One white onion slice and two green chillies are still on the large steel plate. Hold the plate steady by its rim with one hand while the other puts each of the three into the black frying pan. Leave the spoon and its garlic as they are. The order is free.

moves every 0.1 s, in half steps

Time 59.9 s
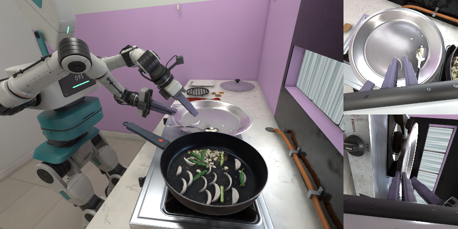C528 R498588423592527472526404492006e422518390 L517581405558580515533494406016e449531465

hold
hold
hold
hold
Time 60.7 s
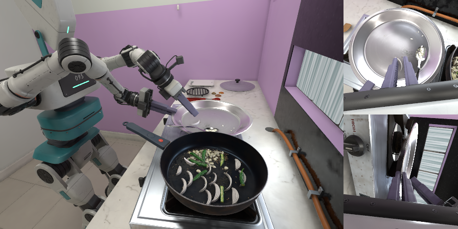C528 R498588423592527472526404492006e422518390 L517581405558580515533494406016e449531465

hold
hold
hold
hold
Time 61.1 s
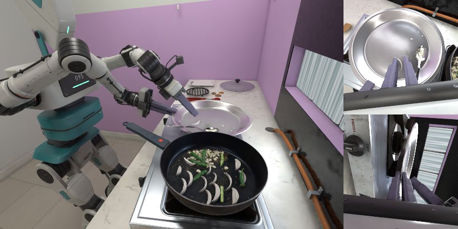C528 R498588423592527472526404492006e422518390 L517581405558580515533494406016e449531465

hold
hold
hold
hold
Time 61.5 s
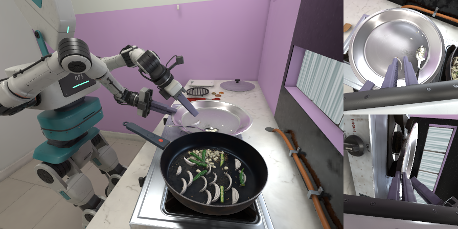C528 R498588423592527472526404492006e422518390 L517581405558580515533494406016e449531465

hold
hold
hold
hold
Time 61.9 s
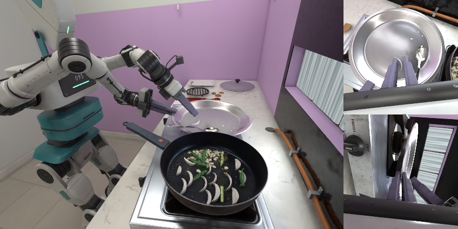C528 R498588423592527472526404492006e422518390 L517581405558580515533494406016e449531465

hold
hold
hold
hold
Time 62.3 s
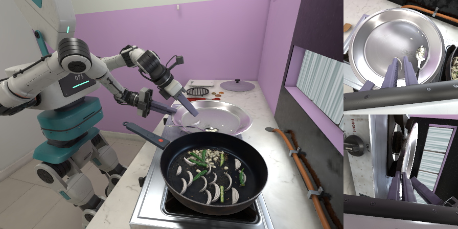C528 R498588423592527472526404492006e422518390 L517581405558580515533494406016e449531465

hold
hold
hold
hold
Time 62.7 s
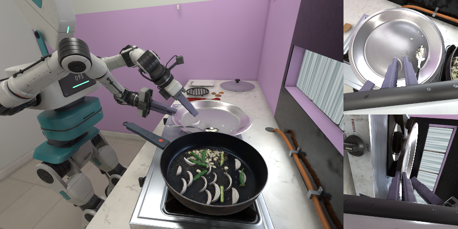C528 R498588423592527472526404492006e422518390 L517581405558580515533494406016e449531465

hold
hold
hold
hold
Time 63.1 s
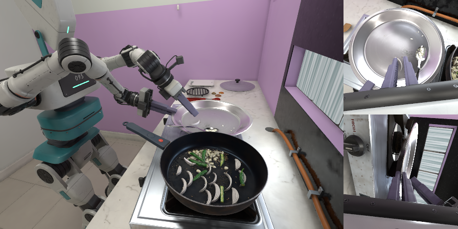C528 R498588423592527472526404492006e422518390 L517581405558580515533494406016e449531465

hold
hold
hold
hold
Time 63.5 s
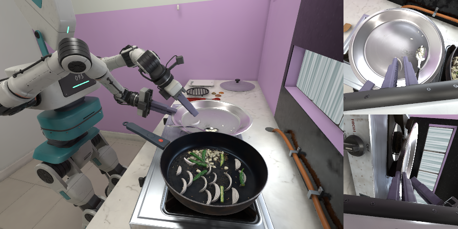C528 R498588423592527472526404492006e422518390 L517581405558580515533494406016e449531465

hold
hold
hold
hold
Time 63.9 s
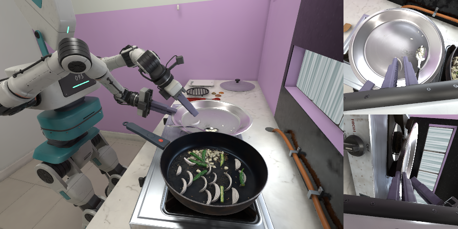C528 R498588423592527472526404492006e422518390 L517581405558580515533494406016e449531465

hold
hold
hold
hold
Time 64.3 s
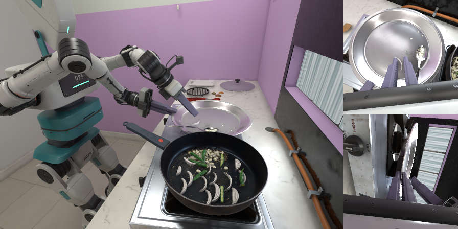C528 R498588423592527472526404492006e422518390 L517581405558580515533494406016e449531465

hold
hold
hold
hold
